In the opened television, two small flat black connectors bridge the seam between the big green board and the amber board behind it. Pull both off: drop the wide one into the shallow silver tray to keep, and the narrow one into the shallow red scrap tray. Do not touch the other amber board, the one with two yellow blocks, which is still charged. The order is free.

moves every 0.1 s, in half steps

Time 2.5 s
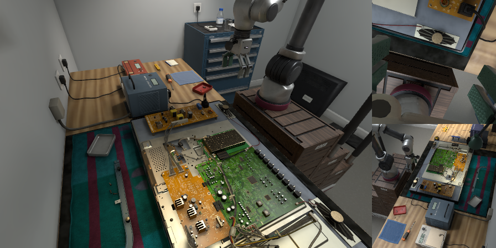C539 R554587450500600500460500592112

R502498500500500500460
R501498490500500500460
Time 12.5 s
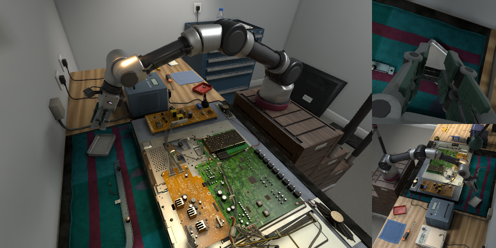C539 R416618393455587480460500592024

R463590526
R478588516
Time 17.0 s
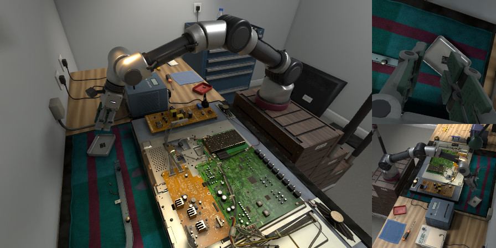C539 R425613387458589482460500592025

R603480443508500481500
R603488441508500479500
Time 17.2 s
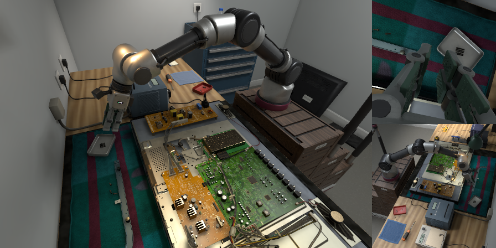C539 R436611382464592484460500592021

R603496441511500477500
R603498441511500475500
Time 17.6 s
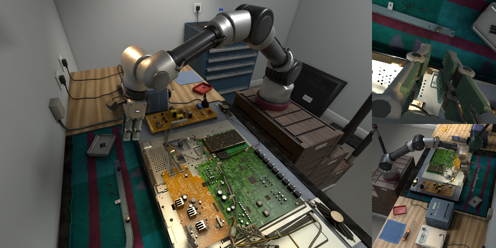C539 R456611370479597491460500592021

R603502441509498477500
R605502442508498479500
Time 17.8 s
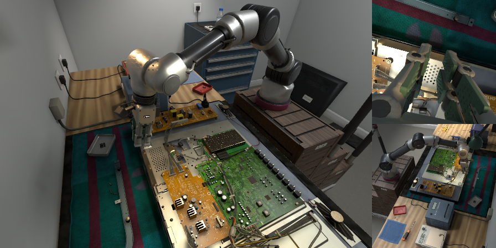C539 R467611364486599494460500592021

R605502444508500481500
R605500444506500483500
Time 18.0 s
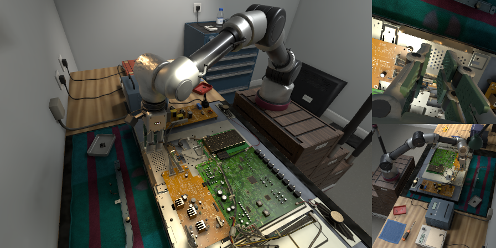C539 R477611358492600497460500592021

R603502443506500487500
R603502443503500490500
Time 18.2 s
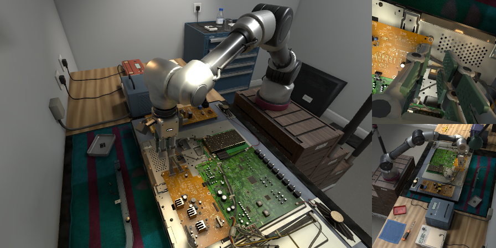C539 R488612352497600499460500592021

R605504446503500494500
R602510449500500496500
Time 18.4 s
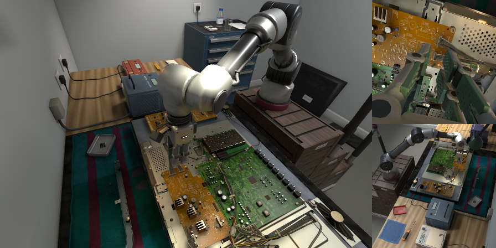C539 R498612346499600500460500592021

R594522452
R579528459
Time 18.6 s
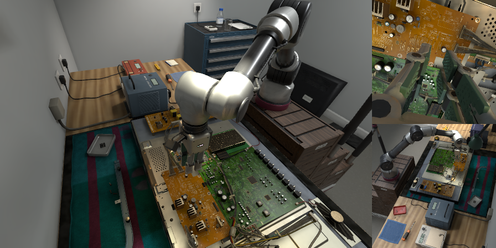C539 R508614341499600500460500592021

R553532474
R528528487
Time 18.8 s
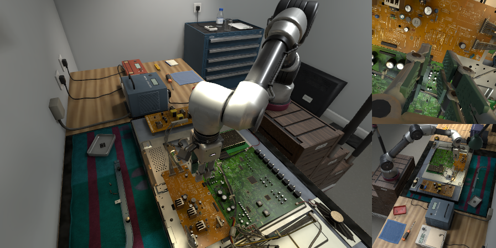C539 R514618338500600500460500592021

R510518497
hold
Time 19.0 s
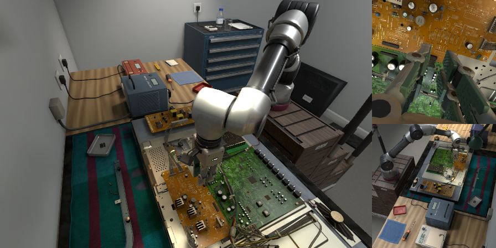C539 R515620337500600500460500592021

hold
hold
hold
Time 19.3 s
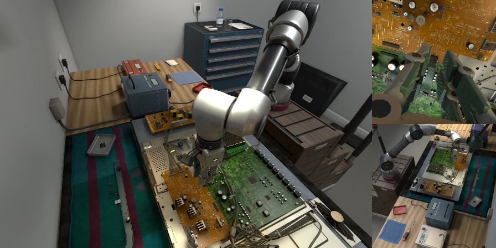C539 R516621337500600500460500592021

hold
R499496506
hold
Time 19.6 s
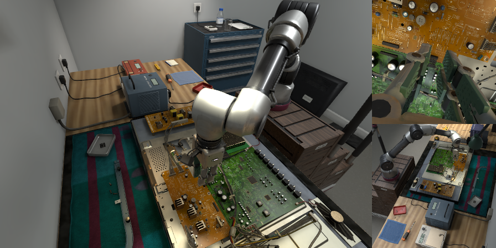C539 R515620337500600500460500592021

R499496506
hold
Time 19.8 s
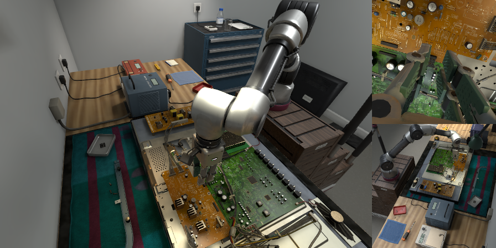C539 R515620338500600500460500592021

hold
R502498500
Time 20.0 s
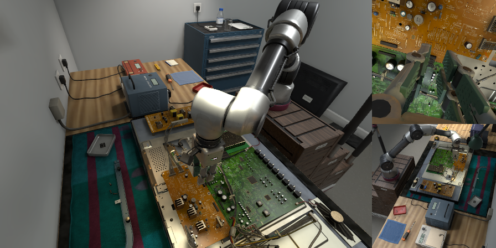C539 R515620338500600500460500592021

R502510500
R500522500
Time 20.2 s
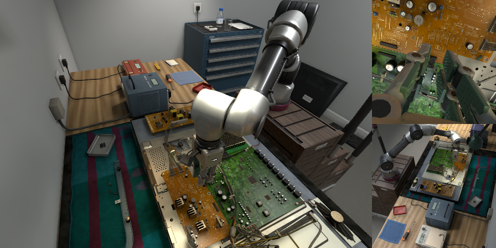C539 R515622338500600500460500592021

R500532502
R500534500
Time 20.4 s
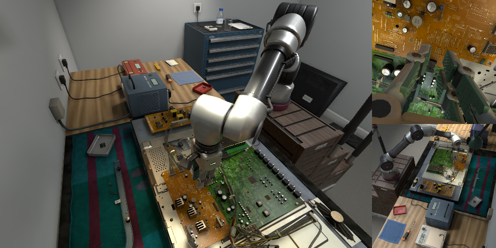C539 R515626338500600500460500592021

R502532500
R502526502
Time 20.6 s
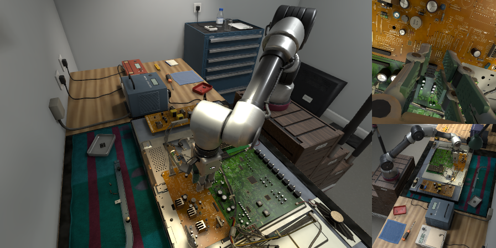C539 R515629337500600500460500592021

R502514502
R502506502
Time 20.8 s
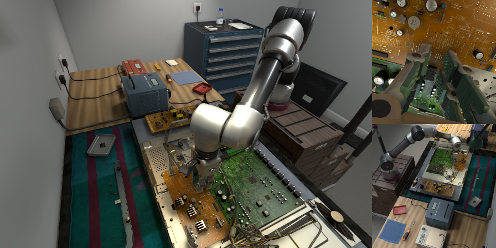C539 R515631337500600500460500592021

hold
R502498502
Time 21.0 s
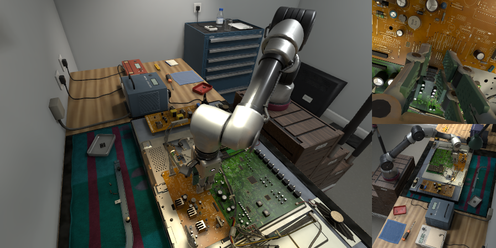C539 R515631338500600500460500592021

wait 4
R502496500
hold
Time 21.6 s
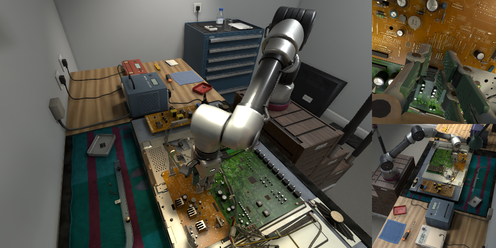C539 R515631337500600500460500592021

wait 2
R502498502500500500480
hold
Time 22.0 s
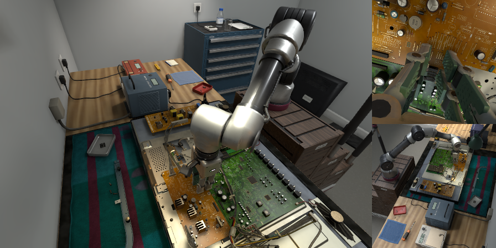C539 R515631337500600500460500592021

hold
hold
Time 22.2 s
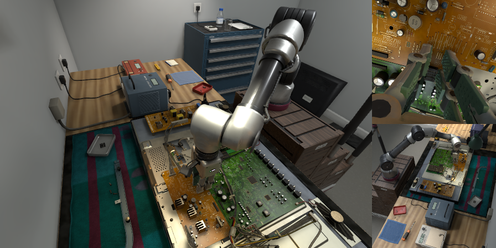C539 R515631338500600500460500592012

hold
hold
